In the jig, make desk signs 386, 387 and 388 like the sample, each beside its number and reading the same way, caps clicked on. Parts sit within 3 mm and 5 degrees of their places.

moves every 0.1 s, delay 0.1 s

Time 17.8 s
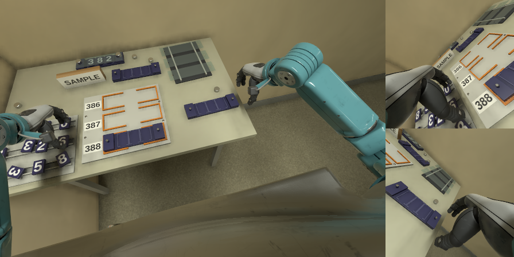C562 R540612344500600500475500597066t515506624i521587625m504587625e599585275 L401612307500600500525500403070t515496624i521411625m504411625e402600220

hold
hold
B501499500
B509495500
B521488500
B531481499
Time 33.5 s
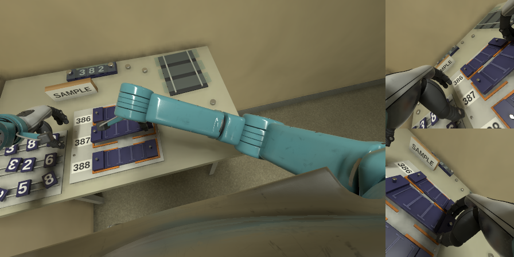C562 R455621323500600494475506597052t515513624i521579625m504580625e532589291 L400612306500600500525500403065t515494624i521413626m504413625e391593217

R499515501498500505500
R500515501
R501510500
R500506500
R500504500
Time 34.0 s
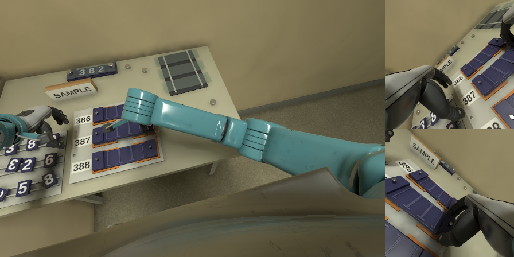C562 R455627323496600492475506597052t515513624i521579625m504580625e534591289 L400612306500600500525500403065t515494624i521413626m504413625e391593217

R498502499500500501500
R497502499
R498504499499500503500
R500505500499500504500
R501504502500500504500
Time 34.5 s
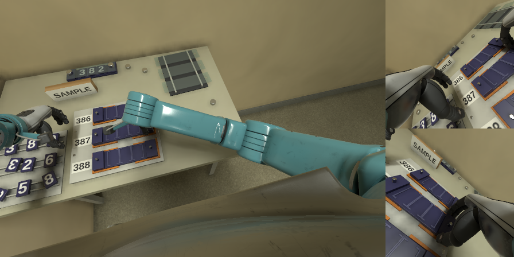C562 R454629323493599492475507597052t515513624i521579625m504580625e535592288 L400612306500600500525500403065t515494624i521413626m504413625e391593217

R500501503501500502500
R500502502503500501500
R501502500504500501500t502531493i500481496
R501502499504500502500
R501502499503500501500
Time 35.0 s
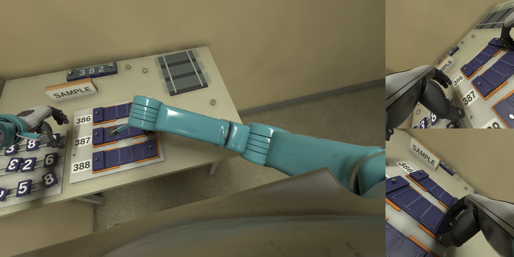C562 R454629323490599496475501597052t515512624i521578625m504579624e537594288 L400612306500600500525500403065t515494624i521413626m504413625e391593217

hold
Rt502533493i499481496m500491499
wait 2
Lt500501500i499499500m500501500
Lt500504500i498494500m500511498
Lt500511500i496487500m500534480
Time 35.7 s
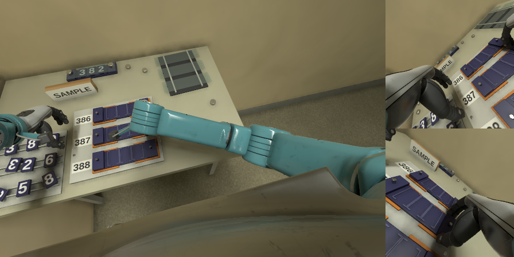C562 R454630323490599499475499597052t515512624i521579625m504579624e537594287 L400612306500600500525500403066t515495624i520412626m504416625e391593217

Lt500515499i495485499m501539462
Lt500514499i496488498m502529458
hold
hold
Lm500501494
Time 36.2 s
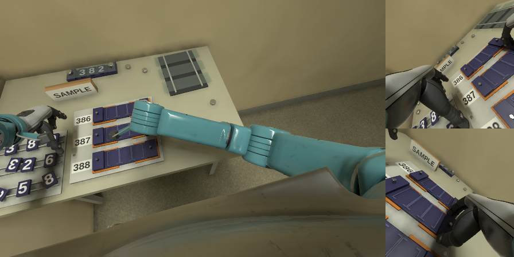C562 R454630323490599499475499597052t515512624i521579625m504579624e537594287 L400612306500600500525500403071t515512623i515395624m506456579e391593217

Lm500500495
Rt501517498i500490499m500495500 L497499500t500491501i499505501
Rt499500500i500499500m500499500 L491496499t500485501i499511501
Rt500499500i500501500m500501500 L483495498t500485501i500511501
R501500500t500499500i500502500m500502500 L475497498500499500500t500488500i500512500
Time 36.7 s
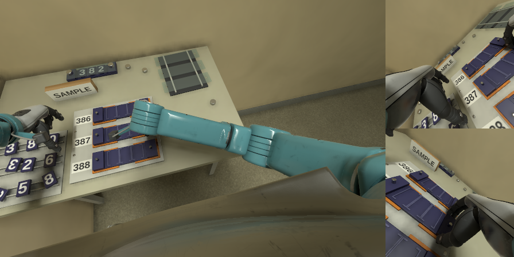C562 R454630323490599498475499597055t515509625i521579625m504579624e537594287 L396611306500600500525500403053t515499624i515405625m506456574e389591217

R501493500t500499500i500502500m500503500 L471499498t500488500i500513500
R500482500t500498500i500503500m500503500 L469501498t500493500i500513500
R507477502t500494500i500507500m500508501e504495509 L469502498t500494500i500506500
R521482505500500499500t500496500i500506500m500505501e517497510 L468503498i500503500
R537486509t500498500e530499509 L469504498501499500500t501489499i501510499m500500498
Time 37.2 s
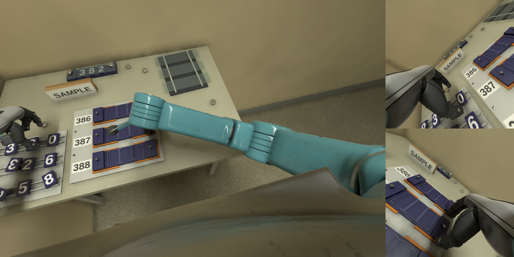C562 R459622324490599498475499597067t515505625i521586626m504587625e541592290 L380612305500600500526500403035t515487624i515419625m506456574e384587213

R548486511500500498500t500501500 L469504497t500501500i500501500m500501500
R555486512 L469505497t501493499i501508499m500500499
R557487513500500498500 L469506498t500504500i500496500m500500501
R557488514500500497500t500501500 L469508498500499500500
R557489514500500497500e549488502 L469508498
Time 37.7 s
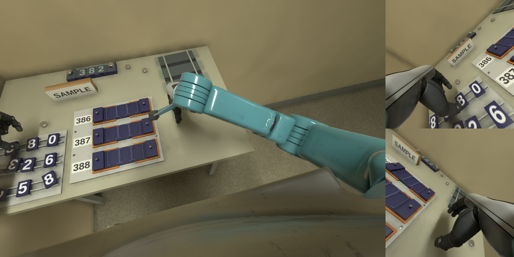C562 R487615330493600499475499597067t515506625i521587625m504587625e564591292 L363615304500600501527501404029t515484624i515422625m506456574e381584211

R557491513500500497500e551485499 L469509497
R556493513e551483495 L469511498500499501500
R556494513500500498500 L472512498
R557495514500500498500 L479512498
R557496514500500497500 L488511499
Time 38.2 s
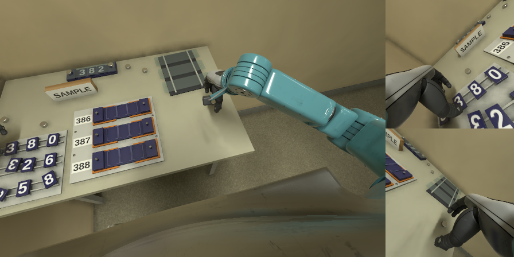C562 R517611337497600500474500597066t515506625i521587625m504587625e592582288 L349621302500600501528501404032t515486624i515421625m506456574e379581212

R557498513 L495510500
R550501512500501498500 L499508500
R538505509 L500505500
R523506505501500499500 L500504500
hold
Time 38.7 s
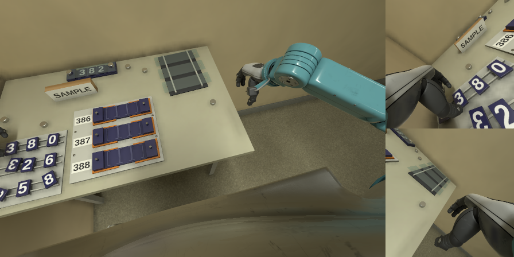C562 R540612343500600500475500597066t515506625i521587625m504587625e609570281 L347624302500600501528501404032t515486624i515421625m506456574e380582212

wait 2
R500500500
hold
L501505500
L501510499
L500512499
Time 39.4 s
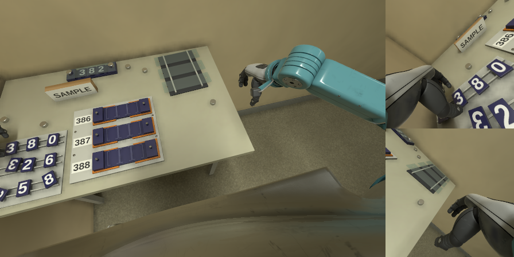C562 R540612343500600501475499597066t515506625i521587625m504587625e609570280 L348626302500600501528501404032t515486624i515421625m506456574e380583212

L500510500501500500500
L500508500
L500506500
hold
L500501500
